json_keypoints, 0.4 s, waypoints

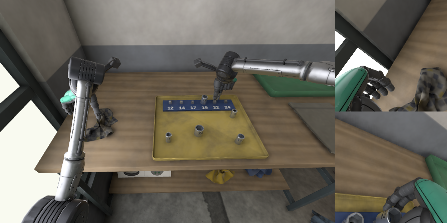R 666 -230 63, 1 1 -100, 88 -48 0, 22, tips 15 26 124, 24 63 125, 5 63 126, -10 42 56, -22 42 51. L 508 264 114, 0 1 -100, -50 -87 -1, 60, tips 15 -9 124, 21 -84 126, 4 -85 125, -12 -85 122, -28 -87 109. Base. Head -1 39. Camera 128 -1 487, 71 -1 -70, -1 -100 0
{"right": {"points": [665.6, -230.4, 183.2, 648.2, -219.5, 63.2, 684.8, -239.5, 63.3], "thumb": [15.1, 26.3, 124.4], "index": [24.1, 62.9, 125.3], "middle": [5.5, 63.3, 125.7], "ring": [-10.0, 42.3, 56.3], "little": [-21.8, 41.8, 51.0]}, "left": {"points": [508.1, 262.9, 233.6, 487.6, 229.2, 113.4, 527.8, 298.6, 113.9], "thumb": [15.0, -9.2, 124.1], "index": [21.2, -84.2, 125.5], "middle": [4.4, -84.6, 125.5], "ring": [-12.5, -85.0, 121.7], "little": [-28.0, -87.3, 109.0]}, "base": [0.0, 0.0, 0.000], "head": [-0.011, 0.681]}

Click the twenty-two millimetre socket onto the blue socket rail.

{"right": {"points": [664.4, -229.9, 161.3, 654.2, -223.5, 41.1, 678.0, -236.3, 41.5], "thumb": [17.3, 53.0, 115.5], "index": [22.1, 51.2, 121.7], "middle": [5.2, 50.1, 120.3], "ring": [-10.5, 41.7, 56.6], "little": [-21.2, 41.4, 51.1]}, "left": {"points": [507.8, 262.9, 233.8, 487.4, 229.2, 113.6, 527.6, 298.5, 114.0], "thumb": [15.2, -9.2, 124.3], "index": [21.3, -84.6, 125.4], "middle": [3.6, -83.8, 125.6], "ring": [-12.1, -85.2, 121.2], "little": [-27.9, -87.4, 108.9]}, "head": [-0.012, 0.678]}
